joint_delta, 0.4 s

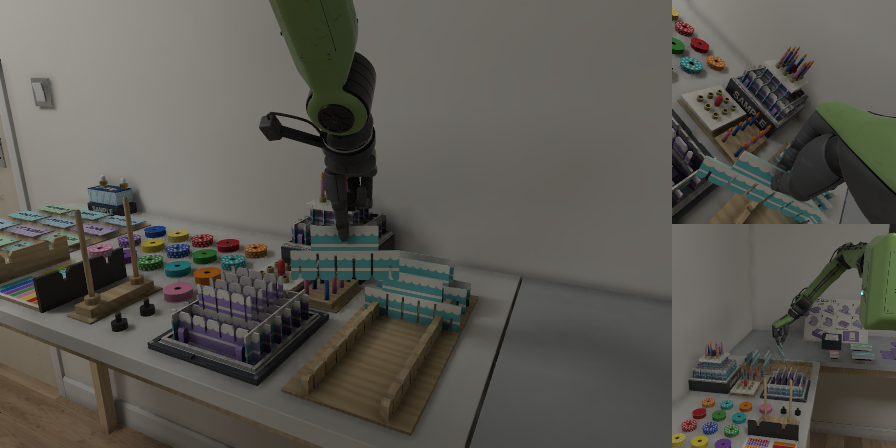R joints -49 98 90 9 86, 421 -496 167, 6 0 -100, 97 25 6, 0, tips 15 40 124, 17 53 126, 7 43 67, -10 41 59. Torso joints 872. Base. Camera -161 -729 367, 88 37 -29, 39 -92 0

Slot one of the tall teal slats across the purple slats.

R491551535567419500t501507498i501494498m500500500r500500500 B500500500
